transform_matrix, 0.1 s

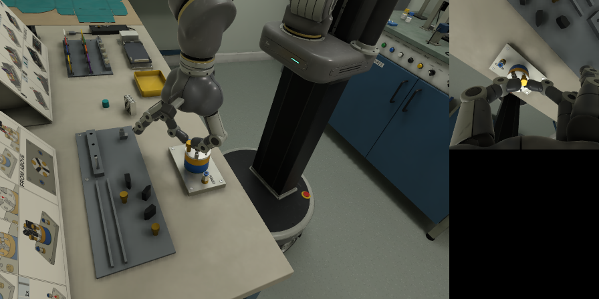R 580 205 937, 0 0 -100, 48 -88 0, 8, tips 0 -17 158, 30 112 167, 0 15 159, -30 112 167. Base. Camera 841 601 1357, -51 -55 -66, -81 56 16
matrix: 0.880 0.476 -0.002 0.580 0.476 -0.879 0.003 0.205 -0.001 -0.003 -1.000 0.937; gripper: 0.008; thumb: 0.000 -0.017 0.158; index: 0.030 0.112 0.167; middle: 0.000 0.015 0.159; ring: -0.030 0.112 0.167
base: 0.000 0.000 0.000

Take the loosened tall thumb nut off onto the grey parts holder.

matrix: 0.575 0.818 -0.003 0.580 0.818 -0.575 0.001 0.206 -0.001 -0.003 -1.000 0.936; gripper: 0.000; thumb: 0.000 -0.014 0.157; index: 0.030 0.109 0.169; middle: 0.000 0.010 0.157; ring: -0.030 0.109 0.169
